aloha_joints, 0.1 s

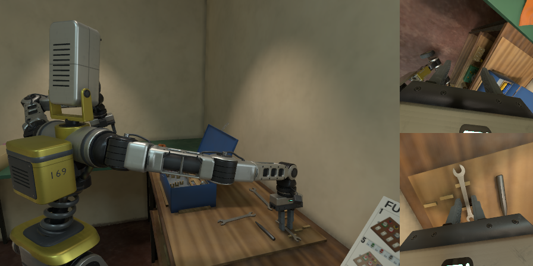R joints 72 64 -82 36 -96 81 107, 412 -653 31, -10 -10 -99, -72 69 0, 24. L joints 131 65 -109 129 -78 87 121, 364 240 254, 25 0 -97, 84 -50 22, 70. Torso joints 404. Base. Camera -409 -738 549, 85 48 -22, 49 -87 2
[2.286, 1.143, -1.895, 2.255, -1.364, 1.526, 2.120, 0.64, 1.258, 1.109, -1.439, 0.627, -1.669, 1.411, 1.864, 0.22, 0.404, 0.000, 0.000, 0.000]

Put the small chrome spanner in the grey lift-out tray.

[2.286, 1.143, -1.895, 2.255, -1.364, 1.526, 2.120, 0.64, 1.251, 1.105, -1.438, 0.620, -1.666, 1.404, 1.860, 0.22, 0.404, 0.000, 0.000, 0.000]
